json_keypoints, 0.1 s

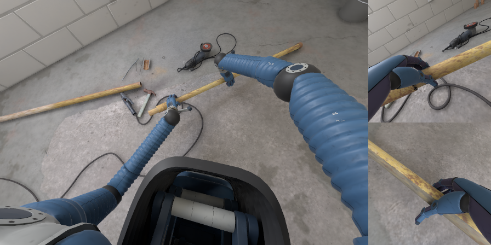R 991 -54 102, 54 10 -83, -56 -70 -45, 77, tips 15 14 144, 22 112 141, 6 99 143, -10 90 136. L 664 233 165, 36 -14 -92, -75 -63 -20, 30, tips 17 -49 142, 24 -97 142, 5 -90 143, -11 -88 138. Camera 281 22 958, 31 18 -93, 21 -97 -12
{"right": {"points": [925.7, -66.2, 201.6, 1018.0, -20.6, 123.3, 963.8, -87.8, 79.8], "thumb": [14.8, 14.0, 144.4], "index": [22.4, 112.0, 141.0], "middle": [5.5, 99.2, 143.1], "ring": [-10.2, 90.2, 136.1]}, "left": {"points": [620.1, 249.2, 275.9, 644.9, 217.0, 160.3, 682.2, 248.1, 170.3], "thumb": [17.1, -48.8, 141.6], "index": [23.8, -96.9, 142.3], "middle": [5.4, -90.0, 143.2], "ring": [-10.7, -87.8, 137.8]}}

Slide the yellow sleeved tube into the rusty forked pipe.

{"right": {"points": [908.9, -70.3, 229.7, 1003.6, -21.7, 153.3, 944.7, -94.7, 106.1], "thumb": [14.7, 14.3, 144.3], "index": [22.7, 113.8, 140.9], "middle": [5.6, 114.3, 142.0], "ring": [-10.3, 105.3, 136.0]}, "left": {"points": [618.9, 247.5, 283.5, 650.5, 222.3, 169.2, 676.7, 244.0, 177.0], "thumb": [21.0, -82.7, 129.6], "index": [22.6, -78.7, 141.8], "middle": [6.8, -73.6, 139.6], "ring": [-8.0, -77.4, 135.2]}}
